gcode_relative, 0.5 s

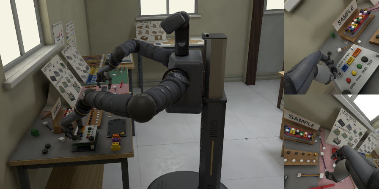R 487 -76 163, 0 0 -100, 97 -25 0, 29, tips 15 16 124, 15 78 126, 6 43 74, -10 40 66, -22 39 60. L 510 334 71, 0 1 -100, -100 10 0, 17, tips 16 -30 124, 24 -61 126, 6 -63 125, -10 -43 56, -22 -41 51. Base. Camera 9 1351 659, 17 -92 -35, -99 -17 -4

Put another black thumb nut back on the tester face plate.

T1 G91 G1 X0.0 Y0.0 Z0.0 A0.0 B0.0 C0.0 S29.3
T2 G91 G1 X-0.3 Y0.2 Z0.2 A-0.1 B0.2 C6.2 S21.7
T2 M100 (thumb) 1.6 13.6 3.1
T2 M100 (index) 1.3 -9.7 2.0
T2 M100 (middle) 0.5 -7.5 1.4
